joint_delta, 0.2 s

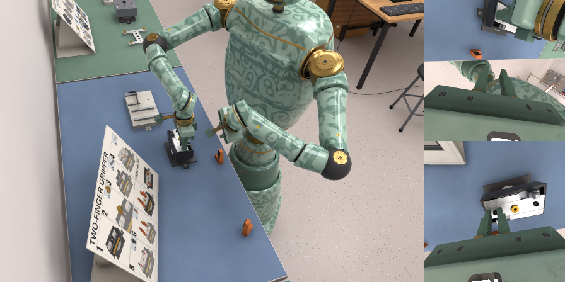R joints 79 15 -95 95 -137 100 71, 414 -18 90, 0 0 -100, -34 -94 0, 13. L joints 64 49 -65 126 122 -89 -104, 329 91 201, -19 -53 -82, -28 -78 57, 25. Torso joints 396. Base. Camera 947 718 1040, -47 -52 -71, -78 62 7

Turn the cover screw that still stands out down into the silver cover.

R497524502525499495504499 L501498499499499499502500 B500500501
